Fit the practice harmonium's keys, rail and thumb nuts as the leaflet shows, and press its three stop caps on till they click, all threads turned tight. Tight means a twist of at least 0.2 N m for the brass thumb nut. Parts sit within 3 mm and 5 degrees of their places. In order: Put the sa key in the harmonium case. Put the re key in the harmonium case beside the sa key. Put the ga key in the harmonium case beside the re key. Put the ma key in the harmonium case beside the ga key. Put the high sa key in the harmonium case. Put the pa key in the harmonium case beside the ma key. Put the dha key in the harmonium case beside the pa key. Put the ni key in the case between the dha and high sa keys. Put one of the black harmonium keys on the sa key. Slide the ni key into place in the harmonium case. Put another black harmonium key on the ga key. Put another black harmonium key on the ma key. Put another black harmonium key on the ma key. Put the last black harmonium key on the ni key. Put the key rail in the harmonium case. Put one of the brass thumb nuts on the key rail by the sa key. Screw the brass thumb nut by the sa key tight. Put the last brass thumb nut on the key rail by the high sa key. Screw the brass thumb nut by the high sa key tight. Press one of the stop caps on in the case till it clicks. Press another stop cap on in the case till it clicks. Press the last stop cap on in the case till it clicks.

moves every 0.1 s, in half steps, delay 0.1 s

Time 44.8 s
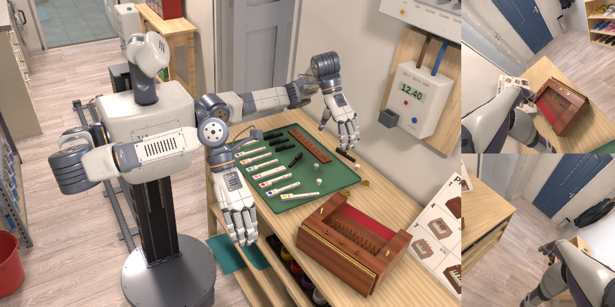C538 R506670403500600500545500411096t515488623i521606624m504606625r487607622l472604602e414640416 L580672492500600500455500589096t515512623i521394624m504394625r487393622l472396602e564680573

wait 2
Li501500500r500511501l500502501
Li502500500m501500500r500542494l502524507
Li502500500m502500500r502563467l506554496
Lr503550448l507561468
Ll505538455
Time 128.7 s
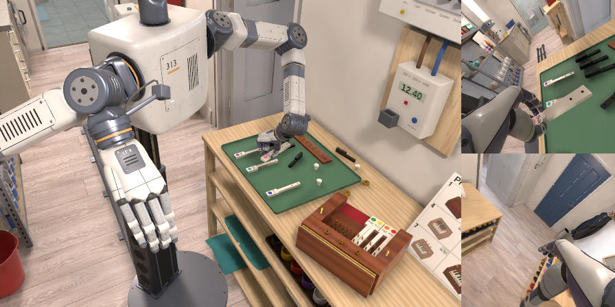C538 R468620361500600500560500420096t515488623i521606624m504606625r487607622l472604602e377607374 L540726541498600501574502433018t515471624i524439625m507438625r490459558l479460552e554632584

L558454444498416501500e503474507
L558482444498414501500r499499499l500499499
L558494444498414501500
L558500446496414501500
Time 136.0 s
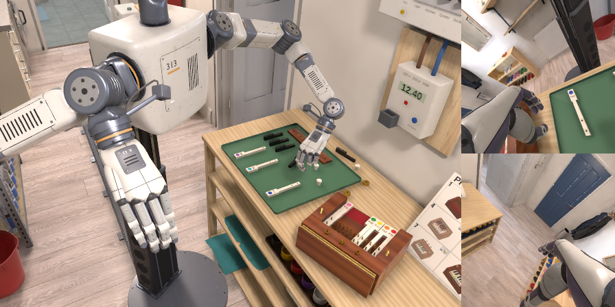C538 R468620361500600500560500420096t515488623i521606624m504606625r487607622l472604602e377607374 L569724522501600494578503562028t515475624i524432625m507432625r490460566l478461560e550631590

L448550576503588501500
L447554574504588500500
L445554575504588500500
L447552574506588500500
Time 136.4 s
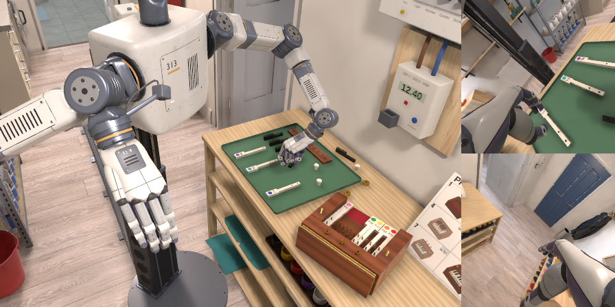C538 R468620361500600500560500420096t515488623i521606624m504606625r487607622l472604602e377607374 L558734538497600496600503505028t515475624i524432625m507432625r490460566l478461560e551634588

L446550572506588498500
L446548572504588499500e498512494
L446542572504586499500e499506498
L451534564502578499500e499504498
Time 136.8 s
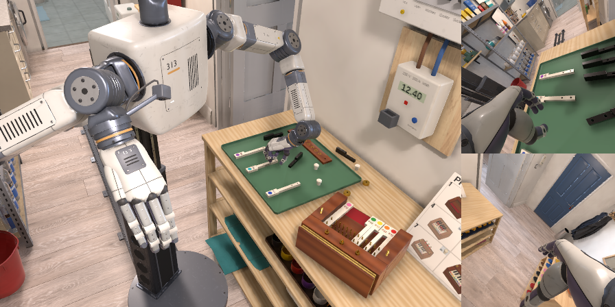C538 R468620361500600500560500420096t515488623i521606624m504606625r487607622l472604602e377607374 L546744553496600501584504446028t515475624i524432625m507432625r490460566l478461560e550638587

L459526554502566499500
L472516539501546497500
L483508524501528497500
L491504510502514499500
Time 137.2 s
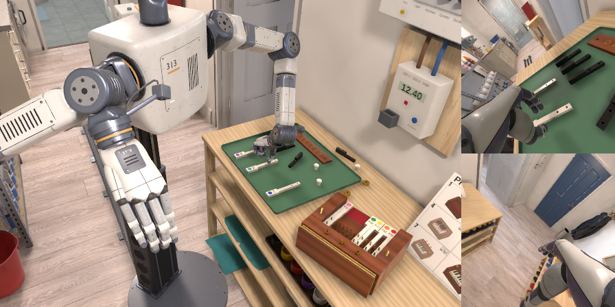C538 R468620361500600500560500420096t515488623i521606624m504606625r487607622l472604602e377607374 L538750564498600503551504414028t515475624i524432625m507432625r490460566l478461560e549639587

hold
hold
hold
hold
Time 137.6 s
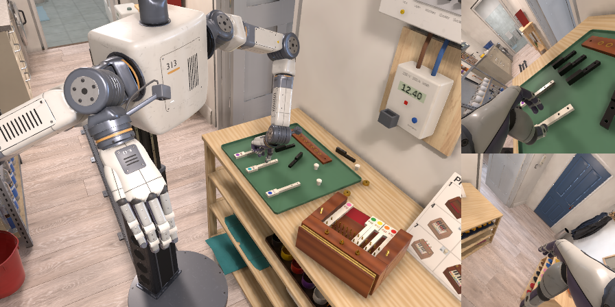C538 R468620361500600500560500420096t515488623i521606624m504606625r487607622l472604602e377607374 L537750566498600504545504411028t515475624i524432625m507432625r490460566l478461560e549639587

L500514500t500499500i500501500m500501500
L500528500t501494499i500503499m500503499r500500499l500500499
L500534500498500501500t500498500i500501500m500502500r501500500l501500500
L502532499t500501500m499500500r500500501
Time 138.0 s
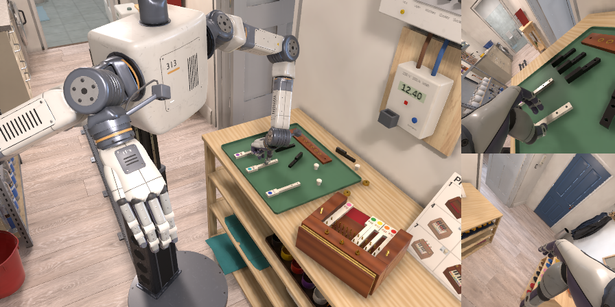C538 R468620361500600500560500420096t515488623i521606624m504606625r487607622l472604602e377607374 L537754566498600504545504411023t515472624i524433625m507433625r490460565l478461559e549641586

L500528500m500499500r500500501
L500524500
L500514500
hold
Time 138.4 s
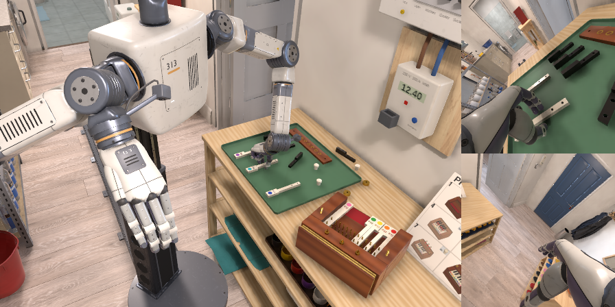C538 R468620361500600500560500420096t515488623i521606624m504606625r487607622l472604602e377607374 L537760565498600503545504411026t515474624i524433625m506433625r490460566l479461560e549645583

hold
Lt500496500i500505500m500505500
hold
Li500505500m500505500
Lt500496500i500505500m500505500
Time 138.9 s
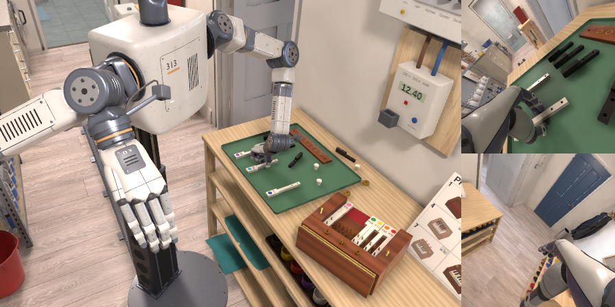C538 R468620361500600500560500420096t515488623i521606624m504606625r487607622l472604602e377607374 L537760565498600503545504411020t515472624i524436625m507436625r490460566l479461560e549645583

Li500505500m500505500
Lt500497500i500505500m500505500
Lt500496500i500505500m500505500
Lt500498500i500505500m500505500
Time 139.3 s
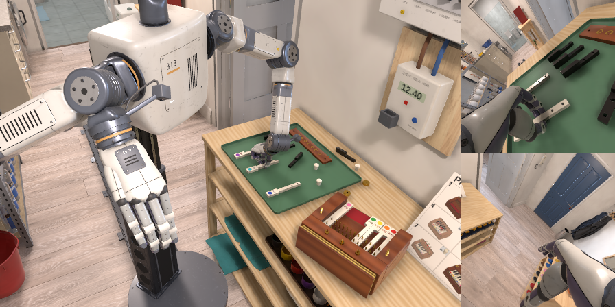C538 R468620361500600500560500420096t515488623i521606624m504606625r487607622l472604602e377607374 L537760565498600503545504411012t515469624i524442626m507442625r490460566l479461560e549645583

Lt500499500i500501500m500501500
Lt500492498i499503498m499503498r500500499l500500499
Lt501486495i498506497m499505496r500500497l500500498
Lt502482494i498508497m499508496l500500497
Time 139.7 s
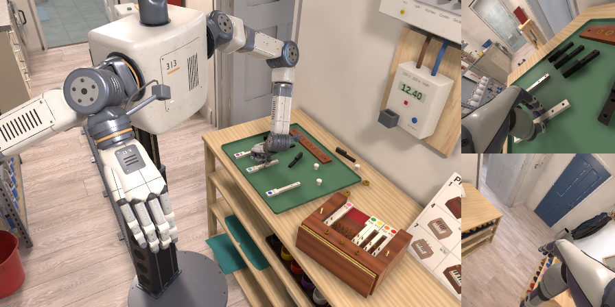C538 R468620361500600500560500420096t515488623i521606624m504606625r487607622l472604602e377607374 L537760566498600503545504411010t515469625i524444626m507444626r490460566l479461559e549645583

L500494500r500500497
L500480500i498509497r500500497l501499497
L501454497500496500500r500500497
L504422494500492500500r500500497l501499498
